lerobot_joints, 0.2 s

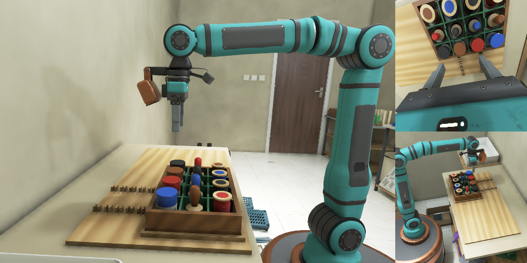R joints -2 -4 100 0 84 10, 613 24 241, 0 0 -100, 13 99 0, 80. Camera 619 707 366, -9 -97 -21, -100 9 3
{"j1.pos": -2.5, "j2.pos": -4.4, "j3.pos": 100.1, "j4.pos": 0.1, "j5.pos": 83.9, "j6.pos": 9.7, "grip.pos": 72}

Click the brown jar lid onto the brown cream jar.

{"j1.pos": -3.9, "j2.pos": -5.6, "j3.pos": 100.3, "j4.pos": 0.2, "j5.pos": 85.1, "j6.pos": 11.1, "grip.pos": 72}
